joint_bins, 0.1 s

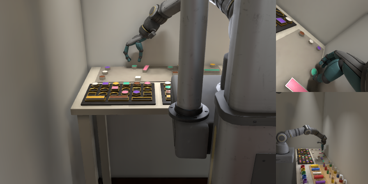R joints -8 68 34 59 0 37 -62, 548 332 47, 0 -1 -100, 21 98 -1, 32, tips 13 17 105, 18 61 106, 3 62 106. Torso joints 501. Base. Camera -618 224 430, 91 7 -42, 7 -100 -2

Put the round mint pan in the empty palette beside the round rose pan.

128 131 128 127 128 126 127 99 128 130 128 128 126 128 128 127 128 128 128 128 128
